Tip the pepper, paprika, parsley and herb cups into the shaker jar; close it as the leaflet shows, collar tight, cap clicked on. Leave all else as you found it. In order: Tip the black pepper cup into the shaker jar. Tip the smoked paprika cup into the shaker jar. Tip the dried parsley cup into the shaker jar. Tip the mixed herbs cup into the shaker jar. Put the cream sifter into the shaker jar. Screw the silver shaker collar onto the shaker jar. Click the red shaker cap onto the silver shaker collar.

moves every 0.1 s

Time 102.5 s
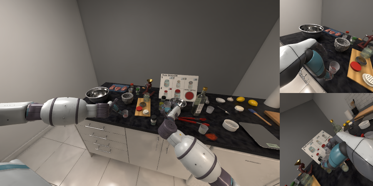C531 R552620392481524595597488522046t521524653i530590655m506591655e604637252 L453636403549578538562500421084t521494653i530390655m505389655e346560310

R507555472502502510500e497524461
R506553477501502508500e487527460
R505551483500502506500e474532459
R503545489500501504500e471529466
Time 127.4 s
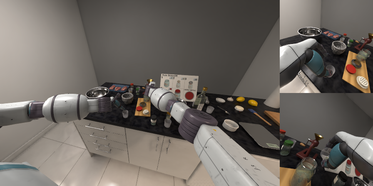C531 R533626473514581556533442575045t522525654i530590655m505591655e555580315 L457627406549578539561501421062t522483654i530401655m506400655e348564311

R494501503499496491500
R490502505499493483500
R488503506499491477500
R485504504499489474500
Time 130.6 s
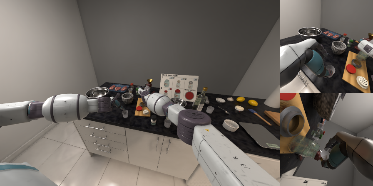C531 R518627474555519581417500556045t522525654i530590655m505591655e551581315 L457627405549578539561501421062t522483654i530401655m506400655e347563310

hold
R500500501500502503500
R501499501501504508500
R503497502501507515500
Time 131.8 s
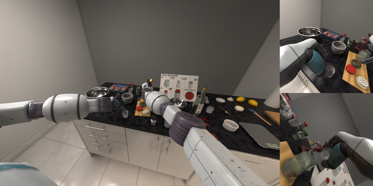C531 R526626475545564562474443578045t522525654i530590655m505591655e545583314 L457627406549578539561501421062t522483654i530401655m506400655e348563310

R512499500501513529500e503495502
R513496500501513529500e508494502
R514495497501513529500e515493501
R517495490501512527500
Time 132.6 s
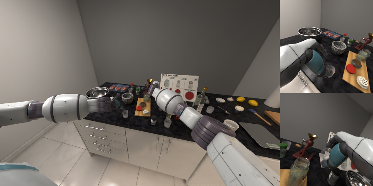C531 R541621463507582557545447572045t522525654i530590655m505591655e573588308 L457627405549578538561501421062t522483654i530401655m506400655e347563310

R540485455500505513500e564518469
R541489454500505512500e560516466
R541494453500504511500e555516464
R541498453500504510500e551516461
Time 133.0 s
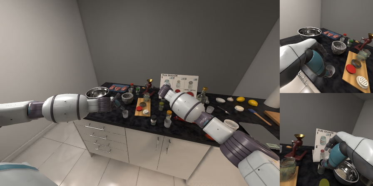C531 R557616443496582557559455567045t522525654i530590655m505591655e599596294 L457627405549578538561501421062t522483654i530401655m506400655e347563310

R543500453500504509500e548515459
R542501452499504509500e545513457
R542502452499503509500e542511455
R542500452500503509500e540509453
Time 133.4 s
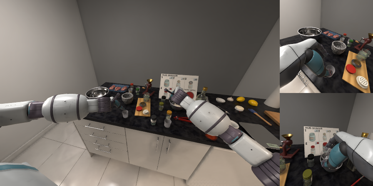C531 R574616422488580558569464563045t522525654i530590655m505591655e618602275 L457627405549578538561501421062t522483654i530401655m506400655e347563310

R542501452500504508500e538507452
R542502452499504509500e535505451
R541502452499503509500e533502448
R541505453500503509500e531500446
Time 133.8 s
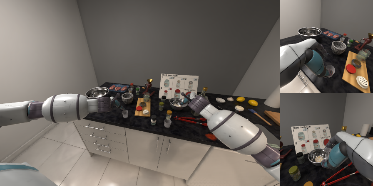C531 R588615403482578560576472559045t522525654i530590655m505591655e633604253 L457627405549578538561501421062t522483654i530401655m506400655e347563310

R540513454500504510500e527501446
R538522457500504511500e522503445
R536528459500504511500e518503446
R535535461500505511500e515503447
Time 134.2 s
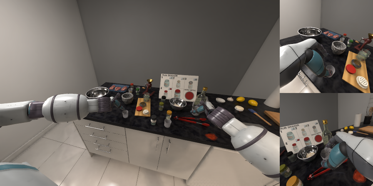C531 R606623382473574562584486553045t522525654i530590655m505591655e643605230 L457627406549578539561501421062t522483654i530401655m506400655e347563310

R533539462500505511500e511503449
R528539468500504510500e507503457
R521539475500503508500e503504466
R512541484500502505500e498508479
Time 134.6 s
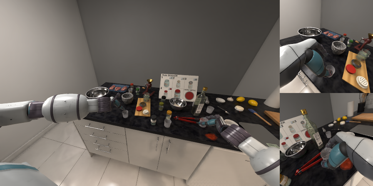C531 R617640368467569564588499548045t522525654i530590655m505591655e646607211 L457627405549578538561501421062t522483654i530401655m506400655e347563311

R507534493e496510489
R502526498e495509496
R500519500
R500509501500501500500
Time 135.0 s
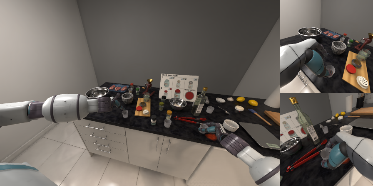C531 R619651366466568565588500547045t522525654i530590655m505591655e644610208 L457627405549578539561501421062t522483654i530401655m506400655e347563310

R500507499
hold
R500501500
hold
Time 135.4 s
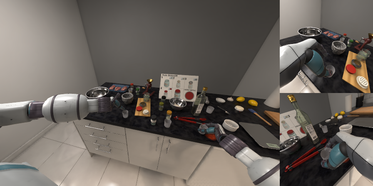C531 R619653366466568565589500546045t522525654i530590655m505591655e643611208 L457627405549578539561501421062t522483654i530401655m506400655e347563310

hold
Rt500501500
R500500500m500499500
Rt500499500m500501500
Ri500501500
Rt500499500i500502500m500501500
Rt500499500m500502500
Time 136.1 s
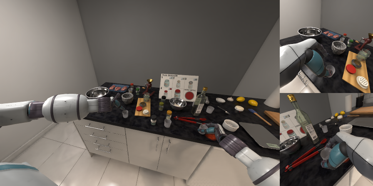C531 R619653366466568565589500546048t521524654i530591655m505592655e643611208 L457627405549578539561501421062t522483654i530401655m506400655e347563310

Rt500497500i500503500m500503500
Rt500494500i500506500m500506500
Rt500493500i500507500m500506500
Rt500495500m500504499
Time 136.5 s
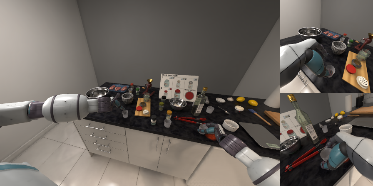C531 R619653366466568565589500546056t521520654i530595655m505596655e643611208 L457627405549578539561501421062t522483654i530401655m506400655e347563310

hold
L500499500
R501498498 L500494500
R503494496 L500488500
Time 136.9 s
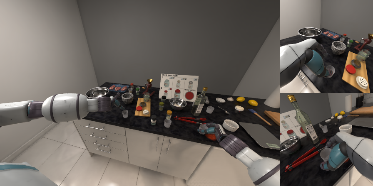C531 R619652365466568565589500546062t521517654i530599655m505599654e644611208 L457625405549578539561501421062t522483654i530401655m506400655e347563310

R505487492m501500500 L500482500
R506480488 L500480499
R508473484e513478485 L500483499
R509467483e515473484 L501488500
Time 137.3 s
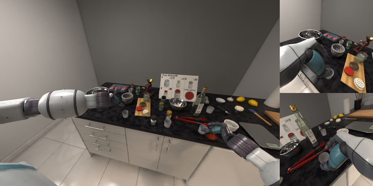C531 R622643360467568565589500546063t521516654i530599655m506599654e647605203 L457618405549578539561501421062t522483654i530401655m506400655e346561309

R509459485500499500500e515472486 L501494500
R507455489e513473490
R504454494e510476495
R501457498e507481500
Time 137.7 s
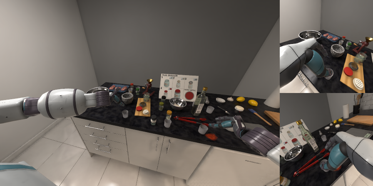C531 R624624356466568565589500546063t521516654i530599655m506599654e652594199 L457617406549578539561501421062t522483654i530401655m506400655e346561310

R500471499e505487502
R500483500
R500491501
hold
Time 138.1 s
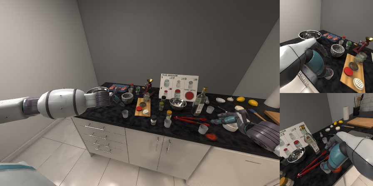C531 R624617356466568565589500547063t521516654i530599655m506599654e654590199 L457617405549578539561501421062t522483654i530401655m506400655e346561309

hold
hold
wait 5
B500501499
B501504498
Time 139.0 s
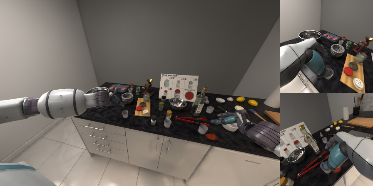C531 R624617356466568565588500547063t521516654i530599655m506599654e654590199 L457617405549578539561501421062t522483654i530401655m506400655e346561309

B501506498
B502508497
B502511496
B502513494
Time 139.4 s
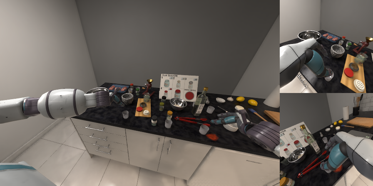C531 R624617356466568565588500547063t521516654i530599655m506599654e654590199 L457617405549578539561501421062t522483654i530401655m506400655e347561309

B503515494
B504517493
L500500501 B504519492
B504521491
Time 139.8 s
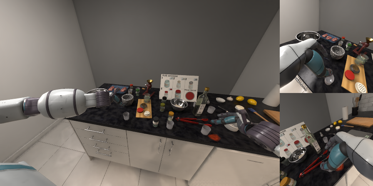C531 R624617356466568565588500547063t521516654i530599655m506599654e654590199 L457617405549578539561501421062t522483654i530401655m506400655e346561310

B504523490
B505525490
B505526489
B506528488
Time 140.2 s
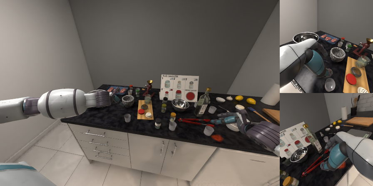C531 R624617356466568565588500547063t521516654i530599655m506599654e655590199 L457617405549578539561501421062t522483654i530401655m506400655e347561308

B506530487
B506531487
B507533486
B507534486
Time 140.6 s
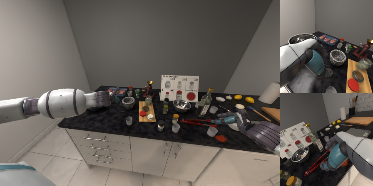C531 R624617356466568565588500547063t521516654i530599655m506599654e655591199 L457617405549578539561501421062t522483654i530401655m506400655e347561308

B507535485
B507536485
B508538484
L500500500 B508539484
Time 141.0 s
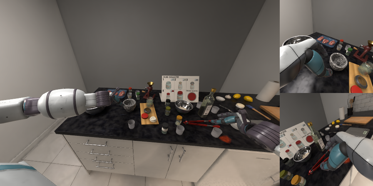C531 R624617356466568565588500547063t521516654i530599655m506599654e655591199 L457617405549578539561501421062t522483654i530401655m506400655e347561308

B508539483
B508539483
B509540483
B509541483
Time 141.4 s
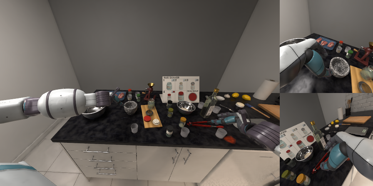C531 R624617356466568565588500547063t521516654i530599655m506599654e656591199 L457617405549578539561501421062t522483654i530401655m506400655e348561308

B508541483
B508541483
B508541483
B509541483
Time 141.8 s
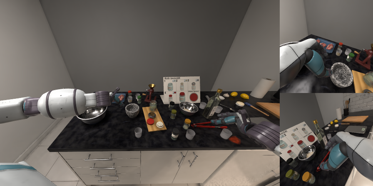C531 R624617356466568565588500547063t521516654i530599655m506599654e654590199 L458617405549578539561501421062t522483654i530401655m506400655e347561309

B509540483
B508540483
B508540483
B508539483
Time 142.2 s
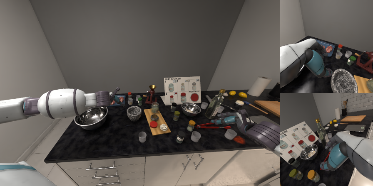C531 R624617356466568565588500547063t521516654i530599655m506599654e654590199 L457617405549578538561501421062t522483654i530401655m506400655e346561309

B508538484
B508537484
B508536485
B507535485
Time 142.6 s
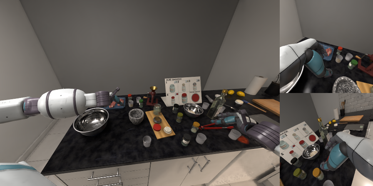C531 R624617356466568565588500547063t521516654i530599655m506599654e654590199 L458617405549578539561501421062t522483654i530401655m506400655e347561309

B507534486
B506533486
B506532487
B506530487
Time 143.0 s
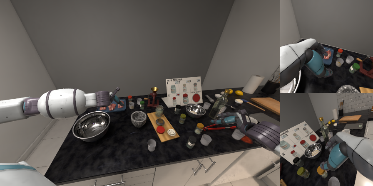C531 R624617356466568565588500547063t521516654i530599655m506599654e655590199 L458617405549578539561501421062t522483654i530401655m506400655e348561308

B506528488
B505526489
B505525490
B505523490
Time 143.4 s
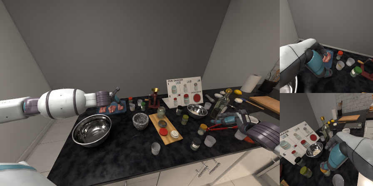C531 R624617356466568565588500547063t521516654i530599655m506599654e654590199 L457617405549578538561501421062t522483654i530401655m506400655e346561309

B504521491
B504519492
B503517493
B503514494
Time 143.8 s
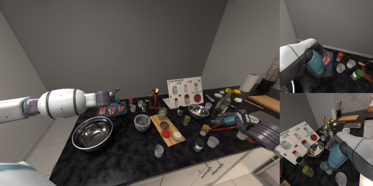C531 R624617356466568565588500547063t521516654i530599655m506599654e655590199 L458617405549578538561501421062t522483654i530401655m506400655e347561308

B502512495
B502510496
B502508497
B501506498
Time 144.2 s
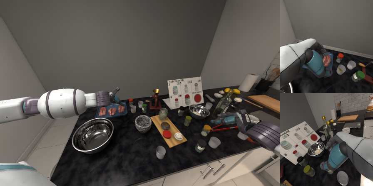C531 R624617356466568565588500547063t521516654i530599655m506599654e654590199 L458617405549578539561501421062t522483654i530401655m506400655e347561309

B500504498
hold
hold
hold
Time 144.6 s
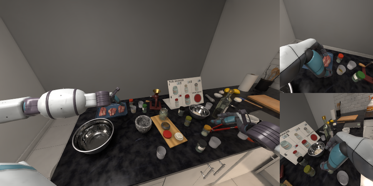C531 R624617356466568565588500547063t521516654i530599655m506599654e654591199 L457617405549578539561501421062t522483654i530401655m506400655e346561310

hold
hold
hold
hold
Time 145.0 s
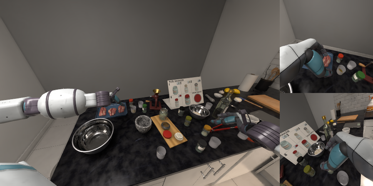C531 R624617356466568565588500547063t521516654i530599655m506599654e654590199 L457617405549578539561501421062t522483654i530401655m506400655e347561309

hold
R499500500m500501500 L499500500t500499500i500501500m500501500
R493500503t500497500i500504500m500504500 L493499503500501502500t500503500i500497500m500498500
R484500508499499499500t500495500i500505500m500506500 L484497507500503504500t500506500i500494500m500495500
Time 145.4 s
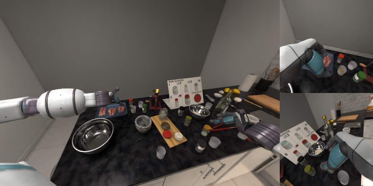C531 R623617356466568565588500547064t521516654i530600655m506600654e653591200 L456617406548579538561502421062t522483654i530401655m506401655e346561309

R469500514498497498500 L471494512501506507500
R456499520497497498500 L459492517502508510500
R447499525497497498500e486519547 L453492519501508511500
R442499527496496497500e483518553 L454492518501508511500
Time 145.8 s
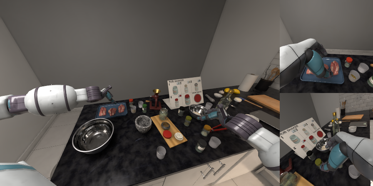C531 R603617366465572560586499551072t521512654i530604655m506605654e650599215 L438614413540585535550512414073t522489654i530395655m506396655e341556302

R441499527496496497500e479518555 L465493514501506508500
R440500527497496498500e476517555 L478496509501504505500
R441499527498497498500e473514555 L490497504501502503500
R441500527497497498500e470513554
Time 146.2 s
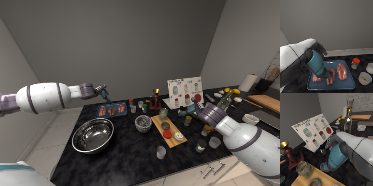C531 R578617377465576555583499556073t521512654i530604655m506605654e640606238 L430612416535587534544516412073t522489654i530395655m506396655e338553297

R440499527497497498500e467510553 L500499500
R440499527498497499500e465508552
R440499526498497499500e463506550
R440500526498497498500e461503548
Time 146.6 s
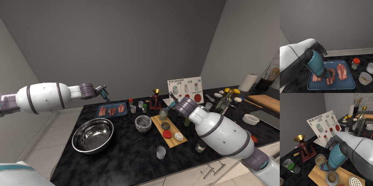C531 R553617388464579550580500559073t521512654i530604655m506605654e625609260 L430612416535587534544516412073t522489654i530395655m506396655e338553297

R441497527498498498500e459499547
R441499526498498498500e457498544
R440501525498497498500e455498542
R441502526498497498500e454496539
